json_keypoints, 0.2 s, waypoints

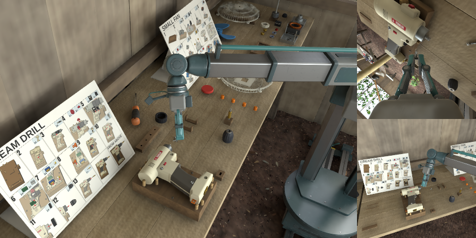R 623 -603 131, 42 34 -84, -77 -36 -53, 8. Base. Camera 1345 -275 920, -67 -31 -67, -46 89 5
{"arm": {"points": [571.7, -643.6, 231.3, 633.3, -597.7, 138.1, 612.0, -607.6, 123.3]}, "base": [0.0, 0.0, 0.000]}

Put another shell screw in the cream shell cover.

{"arm": {"points": [577.4, -662.5, 217.3, 646.7, -604.3, 137.8, 630.0, -603.8, 126.2]}, "base": [0.1, 0.0, 0.000]}
